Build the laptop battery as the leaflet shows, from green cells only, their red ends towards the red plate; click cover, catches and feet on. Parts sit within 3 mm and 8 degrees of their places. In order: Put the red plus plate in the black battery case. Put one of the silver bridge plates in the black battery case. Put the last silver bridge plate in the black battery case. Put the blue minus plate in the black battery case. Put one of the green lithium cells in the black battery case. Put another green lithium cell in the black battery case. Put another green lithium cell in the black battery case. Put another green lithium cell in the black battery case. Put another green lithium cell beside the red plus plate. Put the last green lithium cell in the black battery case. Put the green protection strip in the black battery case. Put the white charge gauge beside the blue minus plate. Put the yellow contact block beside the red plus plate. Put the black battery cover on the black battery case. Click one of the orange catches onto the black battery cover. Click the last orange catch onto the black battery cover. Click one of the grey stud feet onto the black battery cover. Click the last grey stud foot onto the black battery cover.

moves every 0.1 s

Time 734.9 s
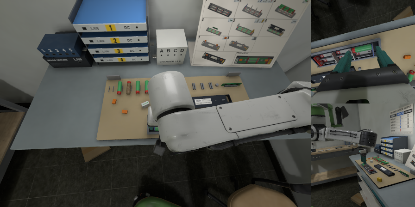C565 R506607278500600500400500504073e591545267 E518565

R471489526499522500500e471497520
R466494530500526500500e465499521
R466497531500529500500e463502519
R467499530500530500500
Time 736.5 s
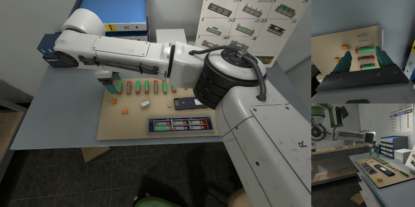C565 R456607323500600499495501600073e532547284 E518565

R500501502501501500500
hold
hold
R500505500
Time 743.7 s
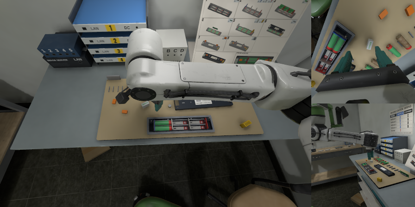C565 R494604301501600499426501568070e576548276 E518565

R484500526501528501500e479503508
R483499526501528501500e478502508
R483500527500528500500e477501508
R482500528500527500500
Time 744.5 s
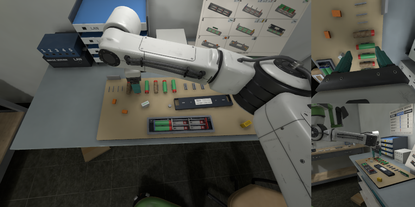C565 R480606323500600500493501600070e555550282 E518565

R498505505
hold
R500500499500500500500
hold
R500500500500500500503
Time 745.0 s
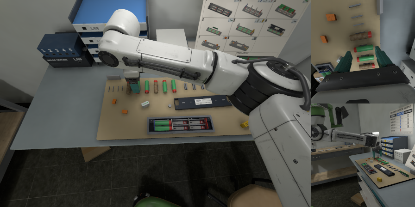C565 R479607324500600500497500600070e554551282 E518565

R500505500
R500511500e500503499
R500514500e499504499
R500512500
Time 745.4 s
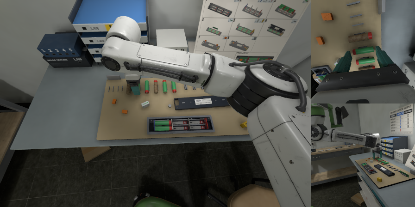C565 R479612324500600500496500600073e554552282 E518565

R499507499
R500502500
hold
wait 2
R500500499500500501489
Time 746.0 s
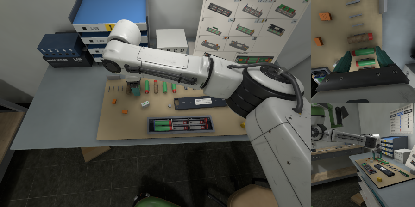C565 R479613324500600500496500600073e554553281 E518565

hold
R500499500500500500500
hold
hold
hold
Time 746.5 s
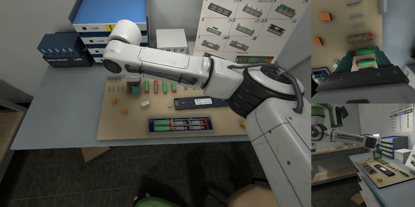C565 R479613324500600500496500600065e554553281 E518565

R500495499500499500500
R501486499500497500500
R507478493500491500500
R516475484499483500500e522486499
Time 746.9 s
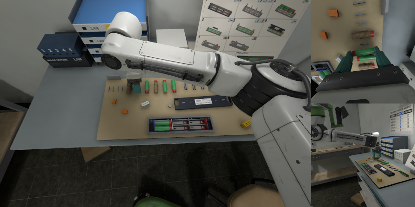C565 R481607322500600500487500599065e556551281 E518565

R525479474498477500500e532489495
R530485469498472499500e535492492
R531492466498470499500e536495489
R531496467498469499500e535496487
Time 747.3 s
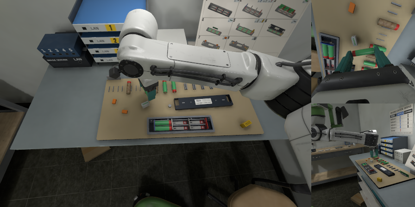C565 R493601309501600498449502586065e570547278 E518565

R531499468498469499500e533497486
R530500469498469498500e531496486
R530500469498469498500e530495485
R530500468498468498500e531495483
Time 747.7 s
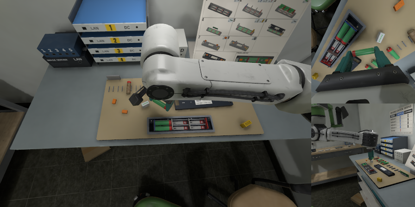C565 R506601296504600498416505554065e584546272 E518565

R531500467499469498500e529494482
R532500467499469498500e532493479
R532502467499471498500e531494477
R530505469499475498500e528495477
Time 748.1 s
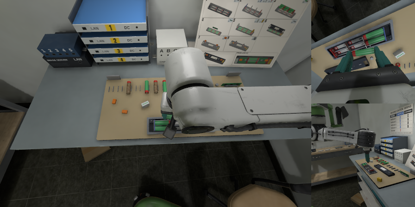C565 R519602282507600500401507513065e597543263 E518565

R523508476499481499500
R513512487499488499500
R505511494500494499500
R502506498
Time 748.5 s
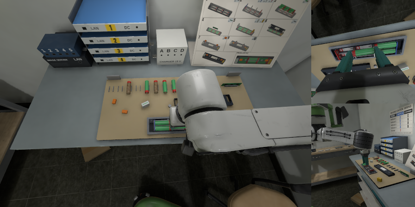C565 R525606277509600501400509497065e603544257 E518565

hold
hold
hold
R500500500
R500502500
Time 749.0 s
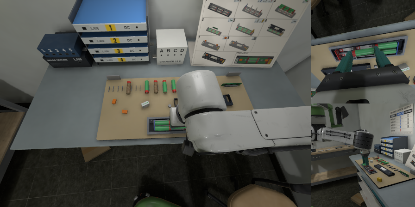C565 R525607277509600501400509497065e603544257 E518565

R500504500
R500504500
R499503500
R498501500
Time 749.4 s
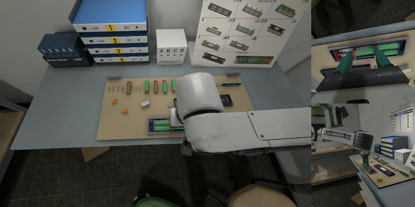C565 R524608277509600501400509497065e603546257 E518565

R498501499499500502500
R500502499499500506500
R501504500500500507500
R501504500500500505500
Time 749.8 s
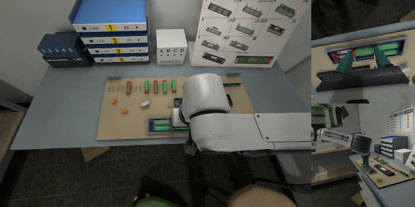C565 R524609277502600500400502497065e606548253 E518565

R500504500
R501504500
hold
hold
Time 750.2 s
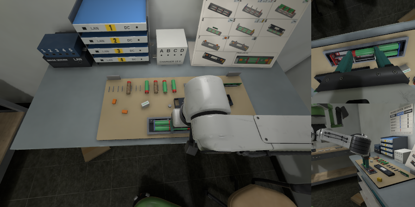C565 R525611277501600500400501497065e606549252 E518565

hold
R500500500500500500508
hold
hold
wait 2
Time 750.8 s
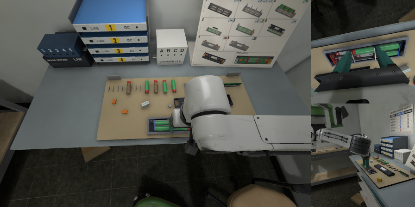C565 R525611277501600500400501497073e606549251 E518565

hold
R499495501500502500500
R498488502500504500500
R493484509500510500500
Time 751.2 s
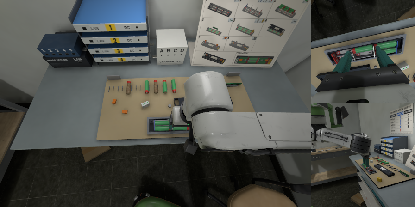C565 R524608278501600500400501501073e606548252 E518565

R486484519500517500500
R480488527500523500500
R477494530500527500500e476502523
R477498530500528500500e475502522
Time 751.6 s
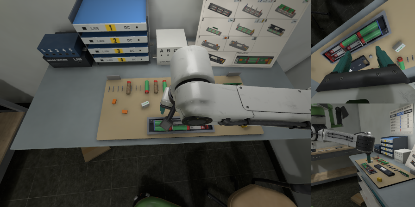C565 R516604289500600499407501536073e598548261 E518565

R478499530501528500500e476504519
R479499529501529500500e476505517
R479499528501529500500e476504516
R479500527500529500500
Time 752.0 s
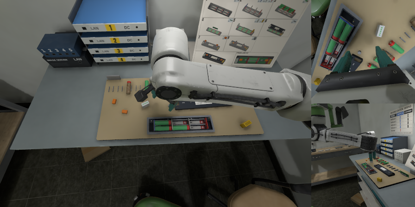C565 R507603302500600499430501572073e587550269 E518565

R479500527500528500500
R479500529501528500500
R479499530501528500500
R478500530501528501500e471498514
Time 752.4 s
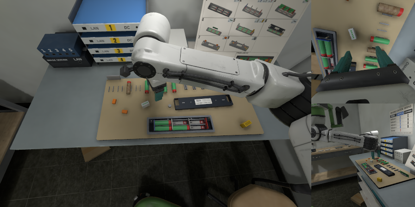C565 R497604314500600499466501594073e575552275 E518565

R477501530501527500500
R480504527501522500500
R485510519501516500500
R492510511501510500500
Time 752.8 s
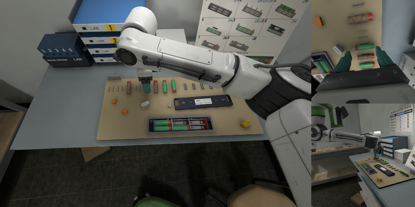C565 R490607324500600499495501600073e564552279 E518565

R497505504
hold
hold
R500500500
R500501500
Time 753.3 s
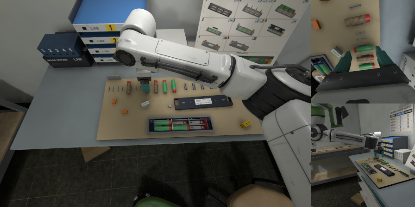C565 R490607325500600500496500600073e563553279 E518565

R500505500
R500510500
R500513500
R500513500
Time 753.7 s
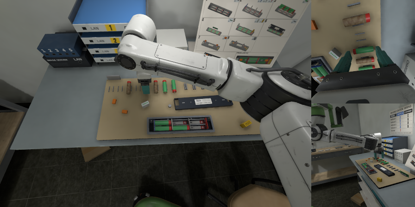C565 R490611325500600500496500600073e562555279 E518565

R500509499
hold
hold
R500499500
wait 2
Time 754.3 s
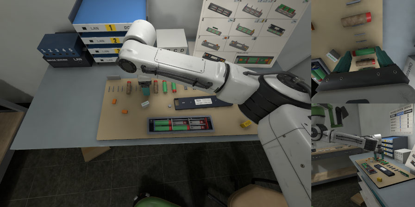C565 R490613325500600500496500600073e562556278 E518565

R500499500500500501489
hold
R500500500500500500500
hold
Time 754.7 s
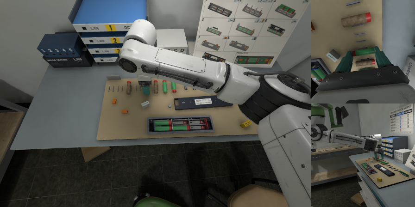C565 R490613325500600500496500600065e562556278 E518565

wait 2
R500498499
R501491499500498500500e502493502
R502483498500494500500e505487503
R509477490499486500500
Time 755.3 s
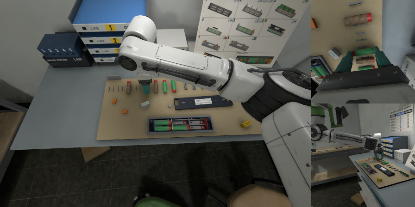C565 R490610324500600500492500600065e563553279 E518565

R516476480498479500500
R521481474498474500500
R523489471498471499500
R523494471498470499500e527493490
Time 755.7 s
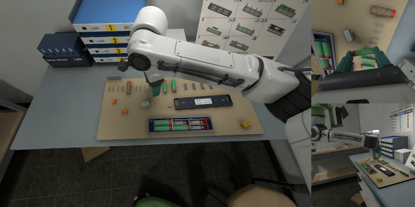C565 R498602314501600498458502591065e574550276 E518565

R523497472498470499500e527492489
R523498473498470499500
R523499473498470498500
R522500473499470498500
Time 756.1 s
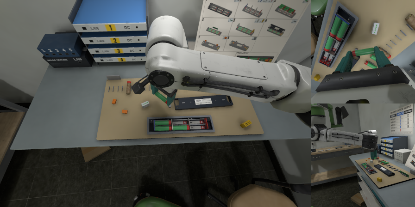C565 R508601303503600497423504563065e585548271 E518565

R522500472499470498500e524494486
R524500472499470498500e524492485
R524500471499471498500e525493483
R524503471499473499500e524496481
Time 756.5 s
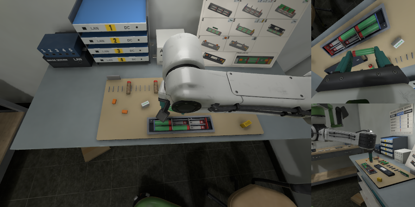C565 R518601291507600499403507524065e595545264 E518565

R522507474499476499500e522498481
R515511482499483499500
R507512491500490499500
R502508497
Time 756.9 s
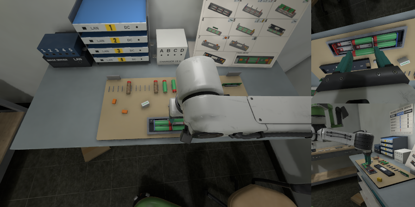C565 R524605283508600500400508497065e602546258 E518565

R501503499
hold
hold
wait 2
R499501500
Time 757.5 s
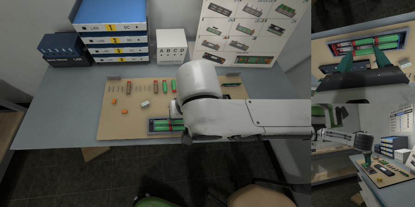C565 R525606283508600500400508497065e602546257 E518565

R499503500
R500503499
R500502499
R499501500
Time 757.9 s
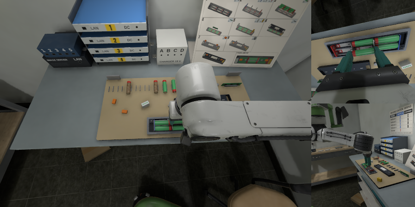C565 R524608282508600500400508497065e602547257 E518565

R498502500500500502500
R499502500500500506500
R501503500500500506500
R501504500500500505500
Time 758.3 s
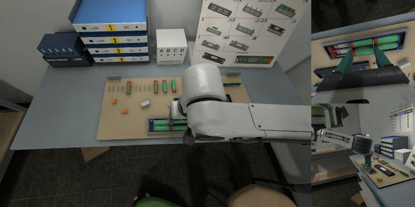C565 R524609283502600500400502497065e604549254 E518565

R501505500
R501504500
R500503500
hold
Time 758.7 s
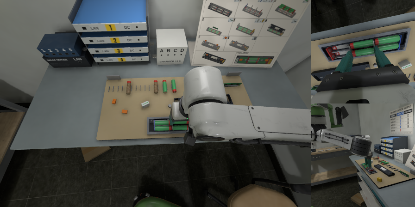C565 R524611283500600500400500497065e605551252 E518565

hold
hold
R500500500500500500508
hold
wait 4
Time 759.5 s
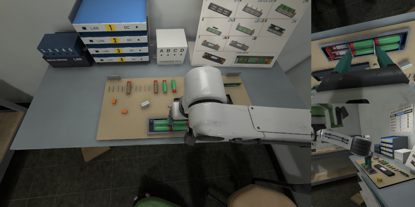C565 R524611283500600500400500497073e605551252 E518565

R499495501500497500500
R498487503500493500500
R496483511500486500500
R493484522500477500500
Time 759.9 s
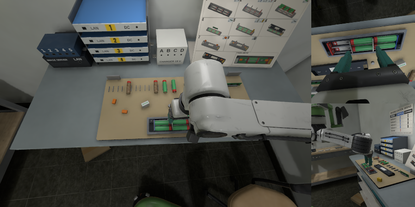C565 R524607285500600500401500486073e604548255 E518565

R491489529499472500500e486480520
R490494530500470500500e485483519
R491497529500469500500
R491499528500469500500
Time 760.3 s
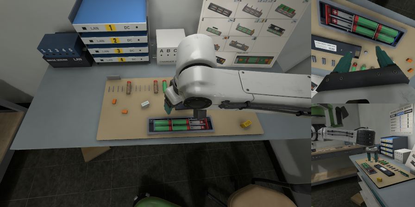C565 R520604297500600500416500445073e598541263 E518565

R491499528500469500500
R491499528501469501500
R491500528501469501500e485490513
R491500528500469500500e484491513
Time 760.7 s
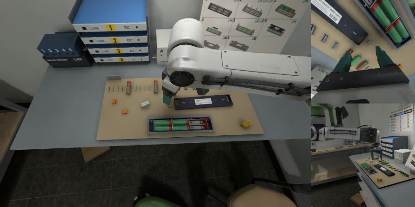C565 R516604309500600500449500414073e592538268 E518565

R490500529500469500500e482494513
R490500531501469500500e479496514
R491504529501473500500e479498513
R493510522501478500500
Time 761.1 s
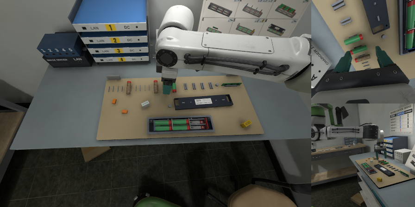C565 R512604322500600500491500400073e583536274 E518565

R496510513500486500500
R498505506500494500500
hold
R500500500501500500500
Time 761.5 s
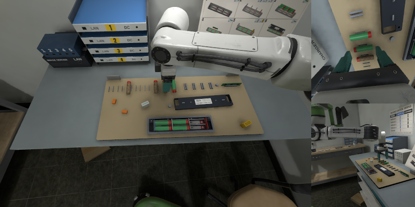C565 R511607326500600499504499400073e580537276 E518565

hold
hold
R500505500
R500511500
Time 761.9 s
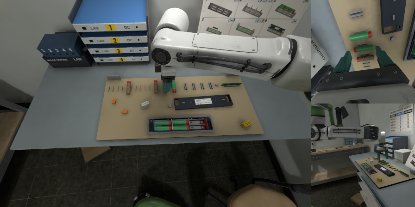C565 R511608326500600500504500400073e580538276 E518565

R500514499
R500513499
R500508500
hold
